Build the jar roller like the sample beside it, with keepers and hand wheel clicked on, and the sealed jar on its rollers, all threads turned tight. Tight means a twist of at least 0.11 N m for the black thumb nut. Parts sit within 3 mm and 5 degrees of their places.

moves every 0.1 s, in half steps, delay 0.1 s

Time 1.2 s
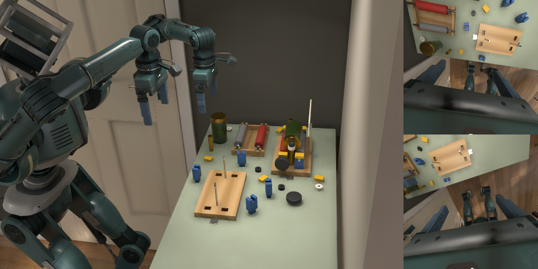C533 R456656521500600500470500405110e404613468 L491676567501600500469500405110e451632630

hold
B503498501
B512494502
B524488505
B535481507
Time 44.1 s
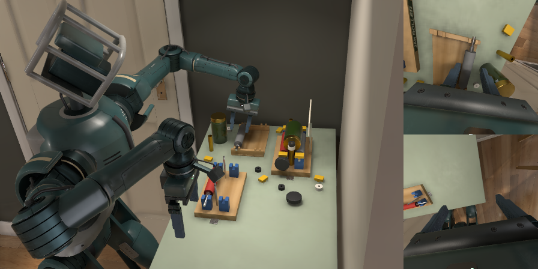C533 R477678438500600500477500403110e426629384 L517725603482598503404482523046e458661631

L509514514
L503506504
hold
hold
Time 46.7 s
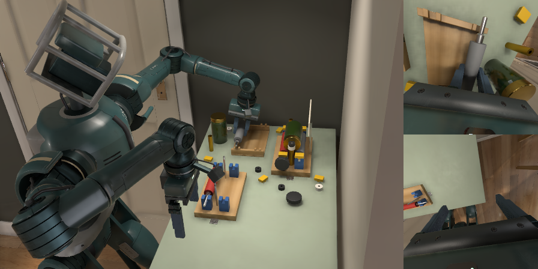C533 R477678438500600500477500403110e426629384 L517730607482598505405481523029e458662631

L489424433497500496500
L485444415498500495500
L483460405498500495500e523482487
L482472399498500495500e533476481
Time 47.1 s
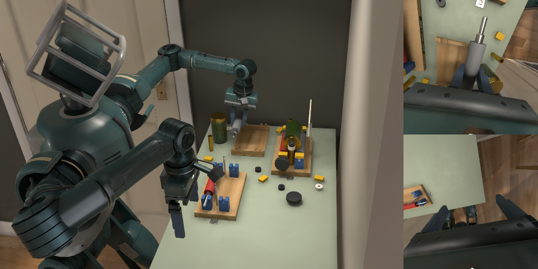C533 R477678438500600500477500403110e426629384 L514714593485599504404485524029e459660631

L481476397497500494500e537474477
L481480397497500494500
L481480397498500492500
L482480395498500492500
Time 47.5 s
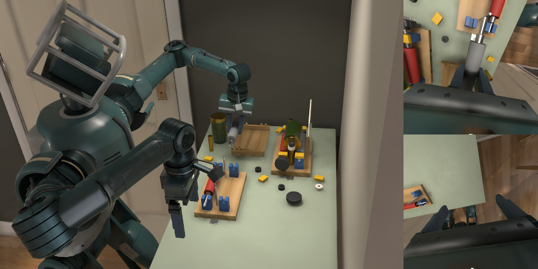C533 R477678438500600500477500403110e426629384 L510708568491600503403490524029e469654624

L483480396497498494500
L483484397497498494500
L481496397497500494500e556470439
L483522405498500495500e555478436
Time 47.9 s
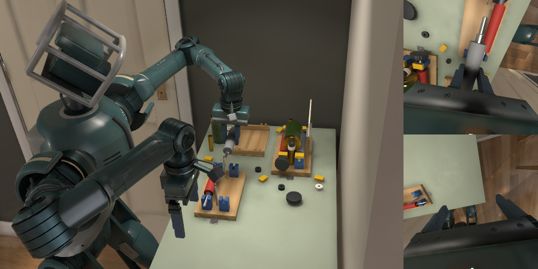C533 R477678438500600500477500403110e426629384 L506705548496600501403495523029e478650616

L486548420498500495500e549496438
L491574445498500495500e539518453
L496586470e528530470
L498572487e516528488
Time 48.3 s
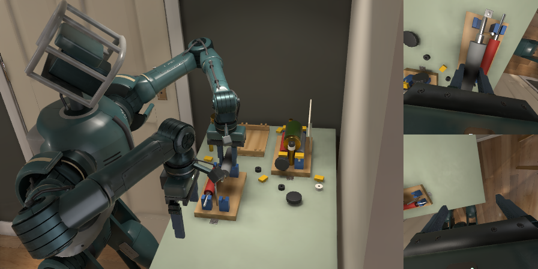C533 R477678438500600500477500403110e426629384 L503717530500600501403500523029e490650602

L499548497e507520495
L500522500
L502506501
hold
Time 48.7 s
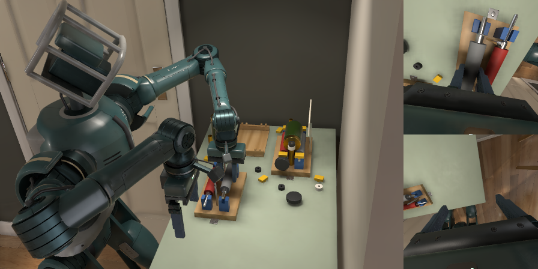C533 R477678438500600500477500403110e426629384 L503726529500600500403500523029e492653601

hold
hold
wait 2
L499504502
L501510503500502500500
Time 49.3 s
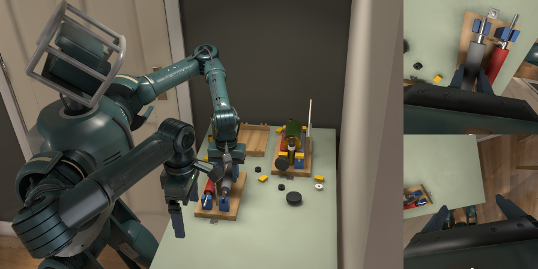C533 R477678438500600500477500403110e426629384 L503726529500600500403500523029e491653601

L502514501
L500514500
L500514500
L500512500
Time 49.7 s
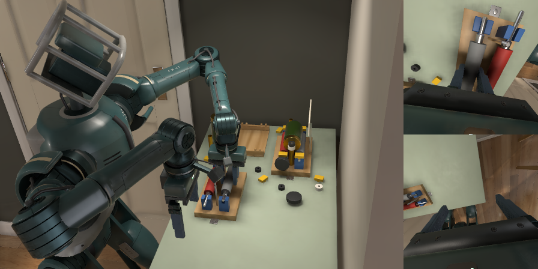C533 R477678438500600500477500403110e426629384 L503729530500600500403500524029e492654601

L500510500
L500506500
L500502500
hold
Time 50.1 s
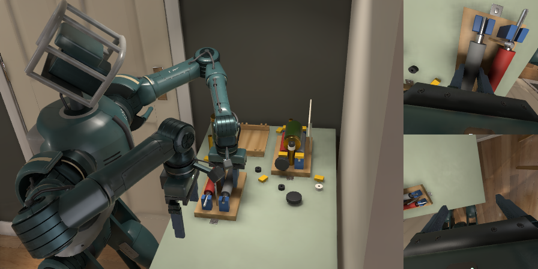C533 R477678438500600500477500403110e426629384 L503731529500600500403500524029e492655601

hold
L500502500501500498510
hold
L500500500502500501500
hold
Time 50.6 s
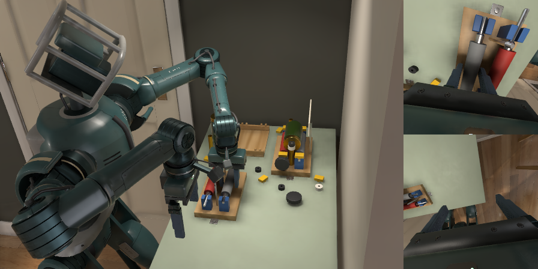C533 R477678438500600500477500403110e426629384 L503731529501600500403501524039e492656601

L500492500
L500478500
L503454506500498500500
L509430516500492500500
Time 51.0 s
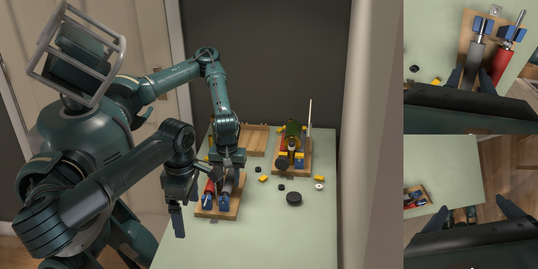C533 R477678438500600500477500403110e426629384 L503729529500600500403500524039e492655601

L521428536501484498500e471470532
L538446561503476499500e464478542
L549472578502470501500
L552498585502466501500
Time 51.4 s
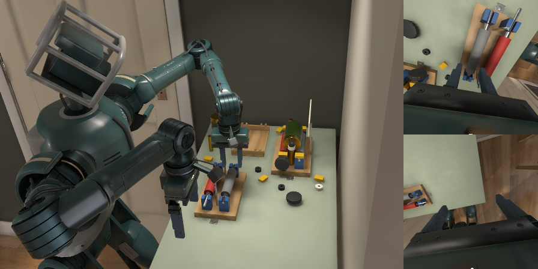C533 R477678438500600500477500403110e426629384 L508715537501600501401501513039e486649608

L553512588504464500500
L553518588504464500500
L553518588504464500500
L553518588504464500500e482508517
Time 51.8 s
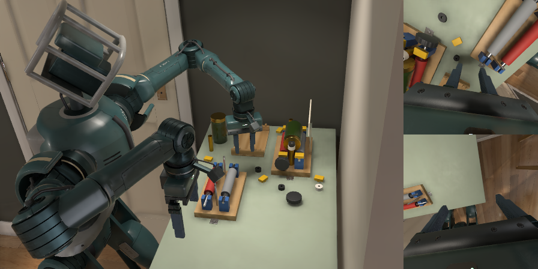C533 R477678438500600500477500403110e426629384 L521717559499600503401500483039e477654619

L554516586504466500500e483504516
L554516586503466499500e491508509
L553518588502464501500e494510506
L553518588504464502500e503508499
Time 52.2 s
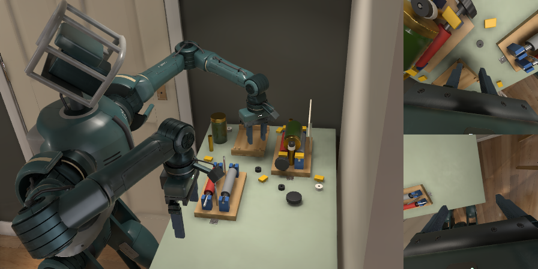C533 R477678438500600500477500403110e426629384 L532720578498600504409500457039e474656621

L553516588504464500500e511504492
L554516586504464500500
L554516586503466499500
L552518585502466501500
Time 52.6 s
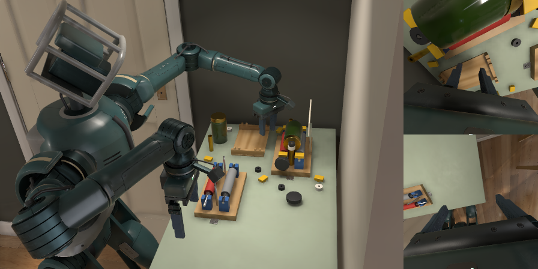C533 R477678438500600500477500403110e426629384 L544724597495600505425500434039e477657618

L549522581504466502500
L547530573504470502500
L537534554502478501500
L522532530501486498500
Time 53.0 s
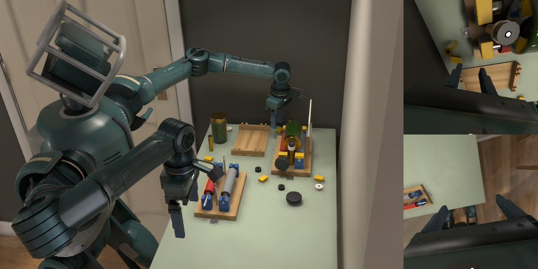C533 R477678438500600500477500403110e426629384 L554730614492600505442499418039e486662611

L509522512501494498500
L503510504
hold
hold
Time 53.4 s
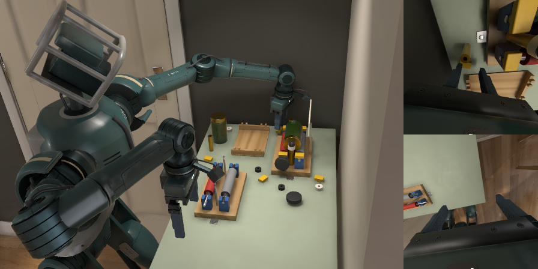C533 R477678438500600500477500403110e426629384 L556734617492600505446500416039e487664609

hold
hold
L502512505
L503524511
L504530514
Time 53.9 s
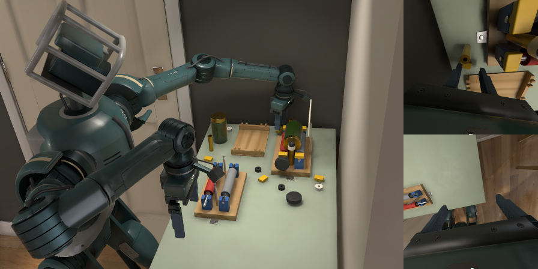C533 R477678438500600500477500403110e426629384 L556734618492600505446500416039e487664609

L504528514
L502520508
L503514504500500500461
hold
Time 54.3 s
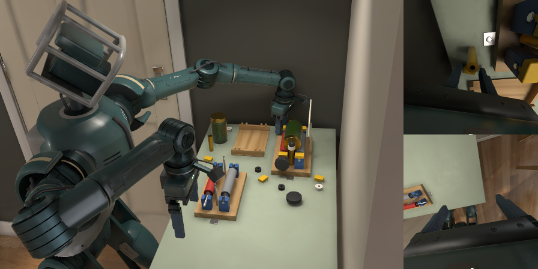C533 R477678438500600500477500403110e426629384 L557740620492600505446500416039e489668606

L500502500
hold
L500498500
L500486496
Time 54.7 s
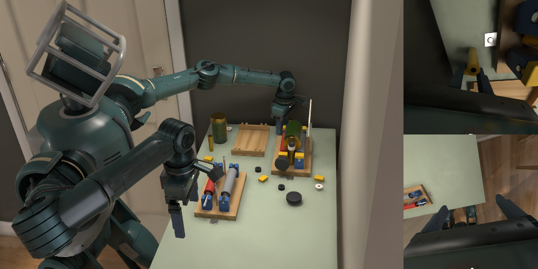C533 R477678438500600500477500403110e426629384 L557741620492600505446500416029e489668606

L497474489e493478512
L492466482500496500500e488468518
L486462475500490500500
L473466458500474500500
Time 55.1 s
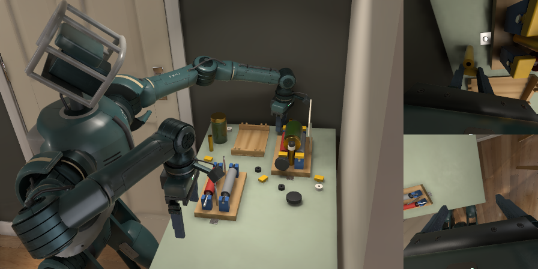C533 R477678438500600500477500403110e426629384 L556736618492600505447500415029e488664608

L460472444499458502500
L451472435499448502500
L448472429499442502500
L446472428500438500500
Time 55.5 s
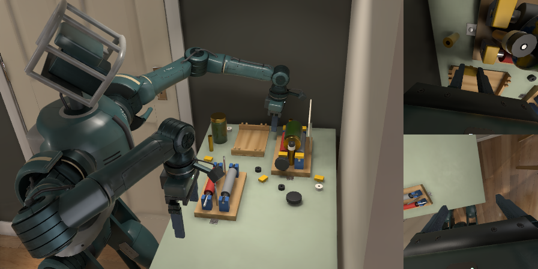C533 R477678438500600500477500403110e426629384 L548729607491600503472500404029e481659616

L446470428500438500500e472484523
L446470428499440502500
L447470426499440502500
L449472427499438502500
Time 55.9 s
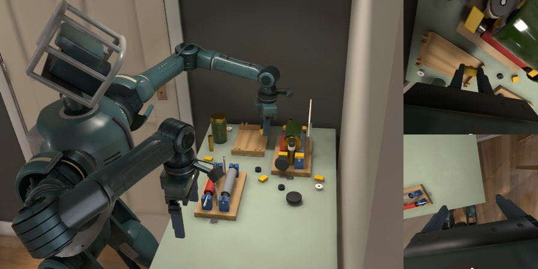C533 R477678438500600500477500403110e426629384 L537723591491600499517500401029e474656622

L449472427499438502500
L447472426499440502500
L448470429500440500500
L448470429500438500500e494488503
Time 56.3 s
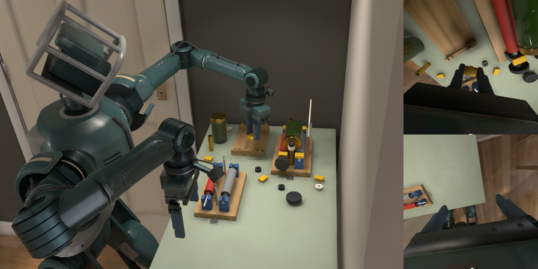C533 R477678438500600500477500403110e426629384 L524716573493600494563500422029e470655624

L449472427499438502500e502482496
L449476427499438502500e506480494
L452488433499442502500
L462524448500454500500
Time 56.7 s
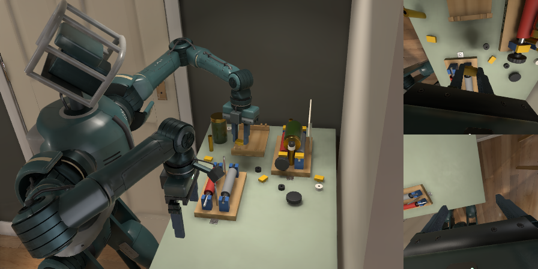C533 R477678438500600500477500403110e426629384 L514711559496600491589500454029e470652623

L476560464500470500500
L489562483499484502500
L496544495
L499522502
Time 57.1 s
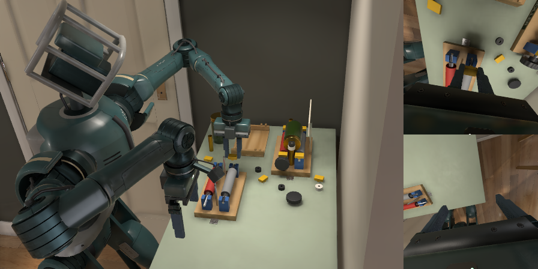C533 R477678438500600500477500403110e426629384 L508720551497600491597500476029e474653621

hold
hold
L500500500
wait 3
L502506501499500497500
L504512502
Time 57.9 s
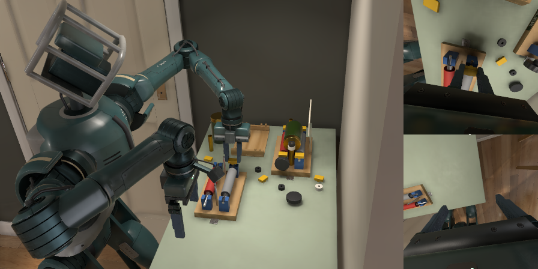C533 R477678438500600500477500403110e426629384 L508723551497599490597500477029e474654621

L502512501
L502510501
L500510500
L500508500
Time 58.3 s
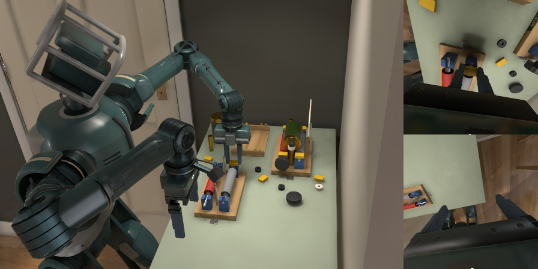C533 R477678438500600500477500403110e426629384 L508725551499599490597499477029e474655621

L500506500
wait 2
L500514500
L500520500
L498530499500500500500
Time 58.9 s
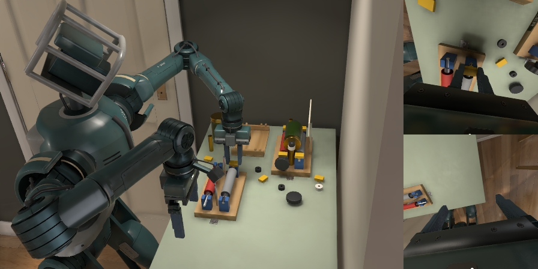C533 R477678438500600500477500403110e426629384 L508725551499599490597499477029e474655621

L498538499
hold
hold
L500524500
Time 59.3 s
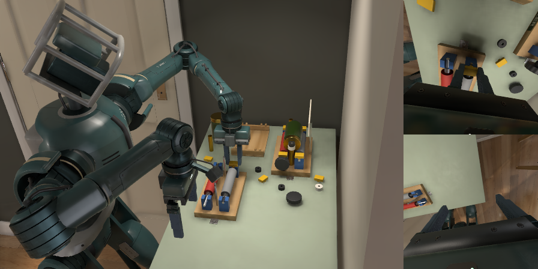C533 R476678438500600500477500403110e426629384 L508726551500599490597498477029e474655621

L500514500
L500508500
L500506500
L500504500
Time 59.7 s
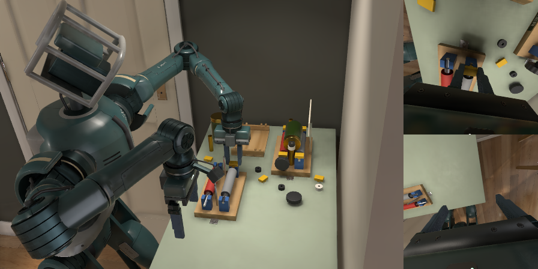C533 R477678438500600500477500403110e426629384 L508726551499599490597498477029e474656621

hold
hold
L500504500500500500510
L500504500500500500508
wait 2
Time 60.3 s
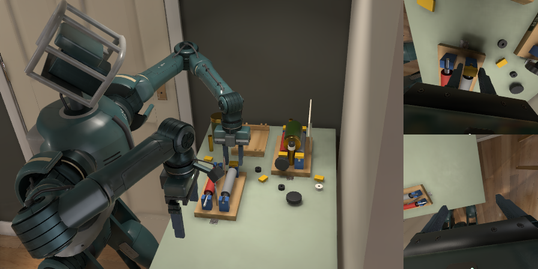C533 R477678438500600500477500403110e426629384 L508726551499599490597498477037e474656621

L500492500
L500478500
L505456498500506500500e499482497
L515432497502512501500e504472493
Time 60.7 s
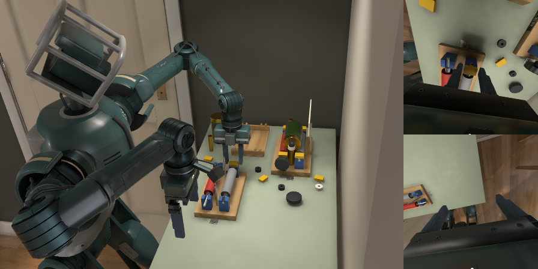C533 R477678438500600500477500403110e426629384 L508724551499599490597498477037e473655622

L535432494503526499493
L556454489505544498500
L570476488505554498500
L575490488505556498500
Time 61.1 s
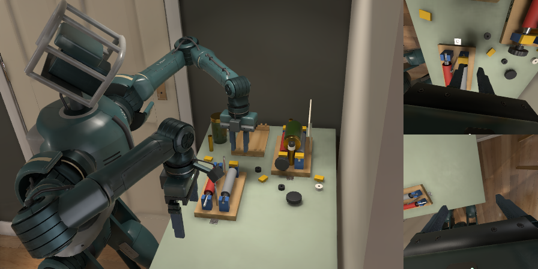C533 R477678438500600500477500403110e426629384 L518710549498600493588499453030e480649615

L575494488505558496500
L575496488506558494500e537488452
L577496487504558493500
L577496487504558493500
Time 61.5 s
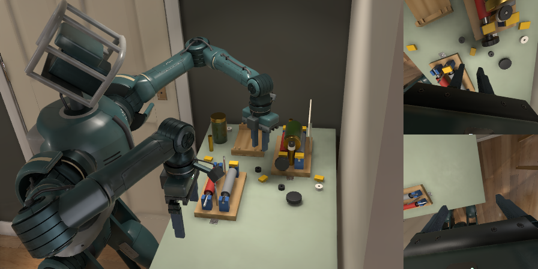C533 R477678438500600500477500403110e426629384 L534709547498600498560499420030e488647604

L575498488504558493500
L576496486501558494500
L577498484501558494500
L578498485502558492500e528506444
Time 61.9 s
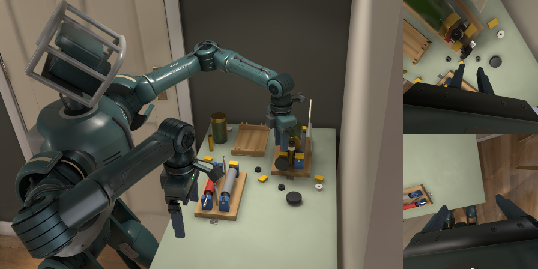C533 R477678438500600500477500403110e426629384 L551708544502600500521499402030e495649593

L577506487500558491500e526506444
L576518486499558493500
L571536486499556493500
L565560485499550493500
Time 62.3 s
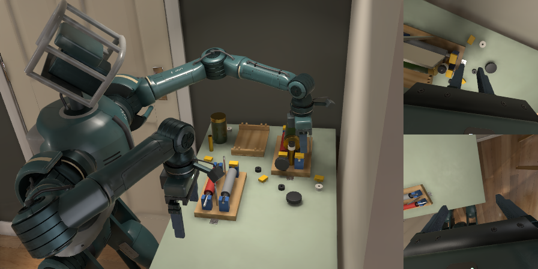C533 R477678438500600500477500403110e426629384 L567711541506600498478500402030e501653580

L551578489498538495500
L533600493498524495500
L519596499498512499500
L504556500
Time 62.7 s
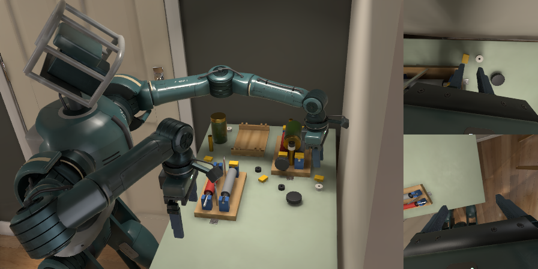C533 R477678438500600500477500403110e425629384 L576725539509600496456500410030e503662572

L498526499
hold
hold
hold
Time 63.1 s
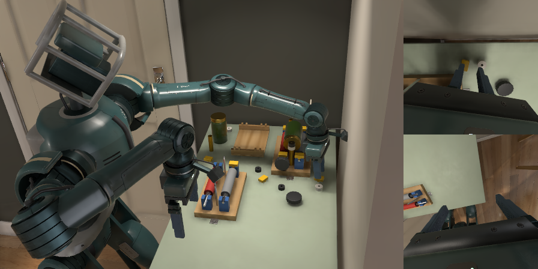C533 R477678438500600500477500403110e426629384 L577734539509600496454500411030e503667570

hold
hold
hold
L502502501
hold
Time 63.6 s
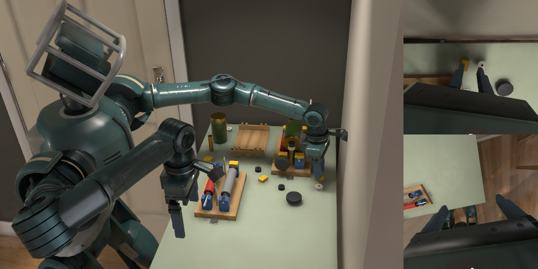C533 R477678438500600500477500403110e426629384 L577733539509599496455500411030e503667570

L502502501
hold
L501508503
L501514507
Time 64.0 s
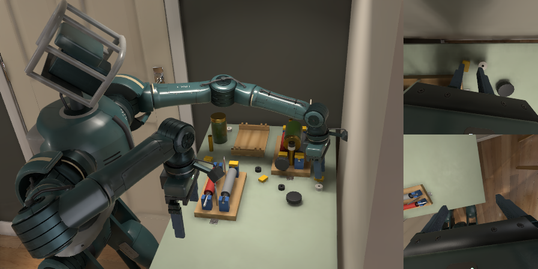C533 R477678438500600500477500403110e426629384 L577734539509599496455500411030e503667570

L501520510
L503520511
L501522510
L501520510
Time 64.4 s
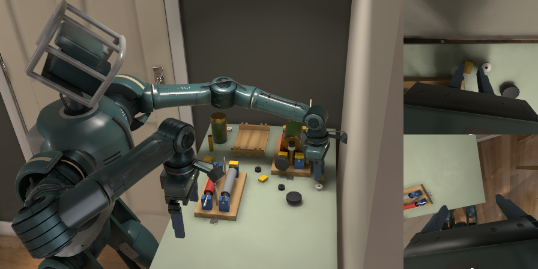C533 R477678438500600500477500403110e426629384 L577738541509599496455500411030e503669570

L502516508
L501510503
hold
L501502498
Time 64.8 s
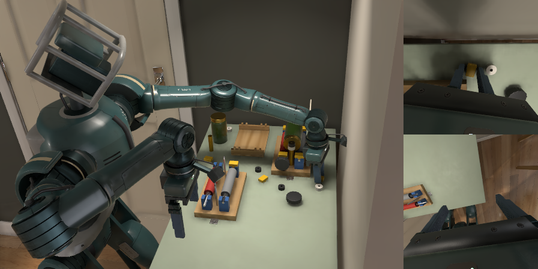C533 R477678438500600500477500403110e426629384 L577741542509599496455500411030e503671569

L500500500500500500470
L500500500
hold
hold
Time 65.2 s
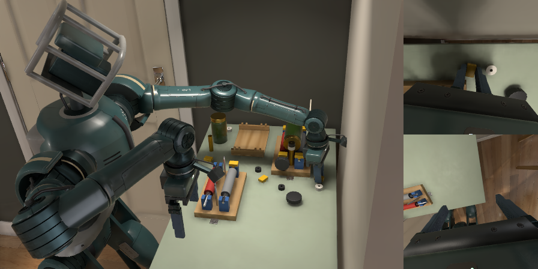C533 R477678438500600500477500403110e426629384 L578741542509599496455500411020e503672569

hold
L500490496
L498480492e504482500
L497474489
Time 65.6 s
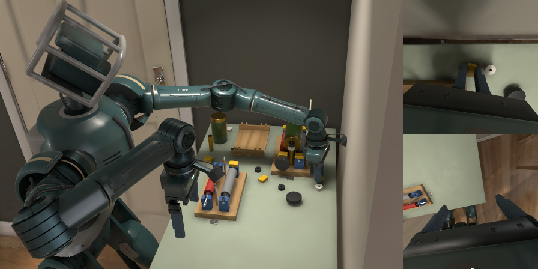C533 R477678438500600500477500403110e426629384 L577739541509600496455500411019e503670569

L497472489
L497458489
L496440491
L493418496
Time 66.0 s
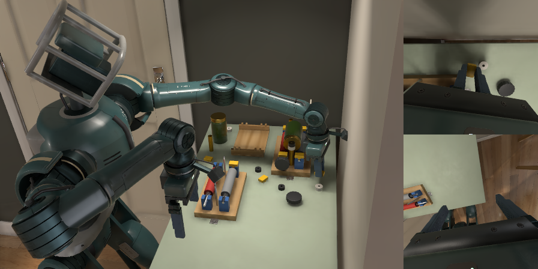C533 R477678438500600500477500403110e426629384 L577730539509599496454500411019e503664571

L486404501499498502500
L464406508499496502500e486440551
L441418512500494500500e475440575
L416442516500494500500e469454588
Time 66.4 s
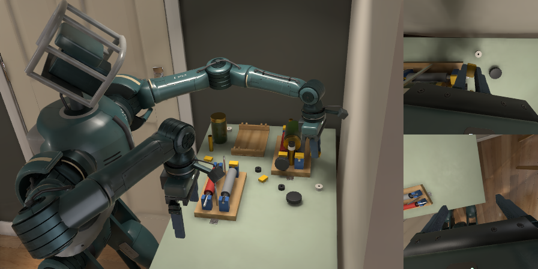C533 R477678438500600500477500403110e426629384 L571712540509599496456500410019e502656578

L402466518499492502500e460472592
L395488518501492503500e456484585
L392498519501492503500e456494577
L392502519499490502500e451496574
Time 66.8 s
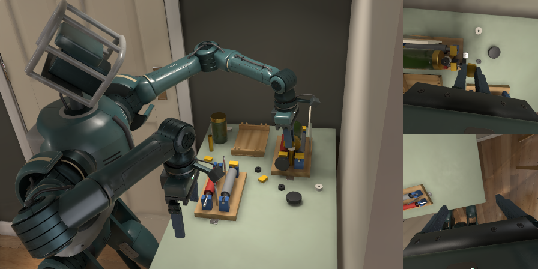C533 R477678438500600500477500403110e426629384 L550705544510599496461501408019e493648597

L392504519499490502500
L392504519501492503500
L392504519501492503500
L392504519499490502500
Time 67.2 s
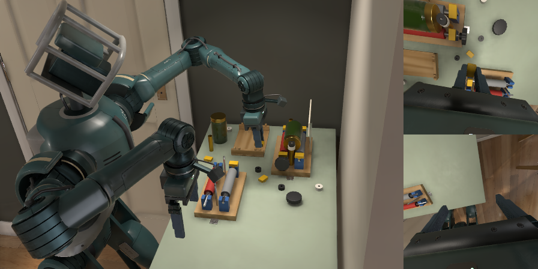C533 R477678438500600500477500403110e426629384 L524706548510599497469500405019e480649615

L392504519499490502500e449510548
L394510520501492503500
L399524518501492503500
L427552513
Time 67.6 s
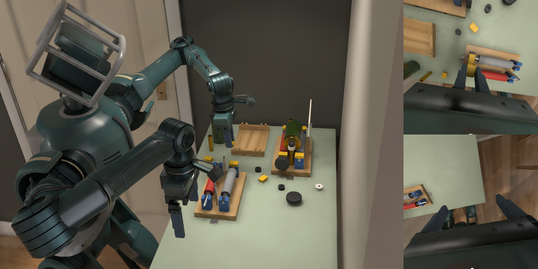C533 R477678438500600500477500403110e426629384 L504707552510599497474500403019e472651622

L455576508499496502500
L480570503
L493548501500500500500
L500524500
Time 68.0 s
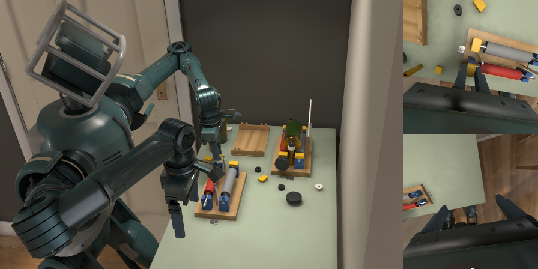C533 R477678438500600500477500403110e426629384 L495721553510600497477500403019e467657626

hold
hold
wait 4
L498506499
L498512499
